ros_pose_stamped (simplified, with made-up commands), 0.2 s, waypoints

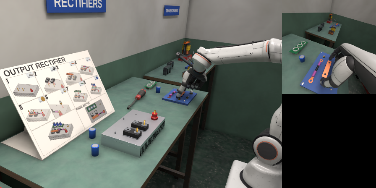R 520 -239 38, 37 -1 -93, 5 -100 3, 62, tips 21 9 177, 21 123 178, 9 62 106, -14 57 94, -31 55 85. Base. Camera 155 950 476, 43 -83 -36, -87 -48 6
pose: {position: {x: 0.5204, y: -0.2388, z: 0.0381}, orientation: {x: 0.982, y: 0.026, z: 0.189, w: 0.010}}
gripper: {position: 0.0617}
thumb: {thumb_x: 0.0214, thumb_y: 0.0093, thumb_z: 0.1767}
index: {index_x: 0.0214, index_y: 0.1229, index_z: 0.1779}
middle: {middle_x: 0.0087, middle_y: 0.0617, middle_z: 0.1057}
ring: {ring_x: -0.0138, ring_y: 0.0572, ring_z: 0.0936}
little: {little_x: -0.0306, little_y: 0.0554, little_z: 0.0848}
base: {forward: 0.0000, left: 0.0000, turn_left: 0.000}

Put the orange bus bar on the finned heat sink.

pose: {position: {x: 0.5206, y: -0.2387, z: 0.0308}, orientation: {x: 0.982, y: 0.025, z: 0.189, w: 0.010}}
gripper: {position: 0.0622}
index: {index_x: 0.0214, index_y: 0.1231, index_z: 0.1779}
middle: {middle_x: 0.0087, middle_y: 0.0617, middle_z: 0.1058}
ring: {ring_x: -0.0138, ring_y: 0.0573, ring_z: 0.0932}
little: {little_x: -0.0304, little_y: 0.0554, little_z: 0.0849}
